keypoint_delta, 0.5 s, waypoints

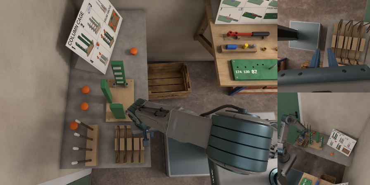R 56 838 79, 19 94 -27, -97 13 -23, 19. Base. Camera 1028, 1 95 31, 100 -2 0

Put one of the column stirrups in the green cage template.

R454540441495494477494498495 B500500500
